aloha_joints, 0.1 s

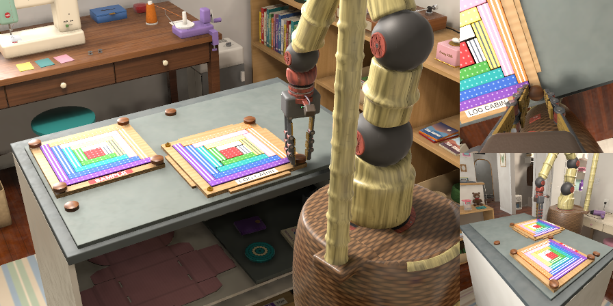R joints 16 -9 35 124 0 29 11, 352 -94 52, 0 0 -100, -45 -89 0, 34. Torso joints 213. Base. Camera -697 990 920, 68 -54 -50, -64 -77 -3
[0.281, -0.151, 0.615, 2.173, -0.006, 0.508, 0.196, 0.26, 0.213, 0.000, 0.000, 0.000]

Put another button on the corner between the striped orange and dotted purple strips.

[0.282, -0.148, 0.618, 2.171, -0.007, 0.505, 0.196, 0.37, 0.213, 0.000, 0.000, 0.000]
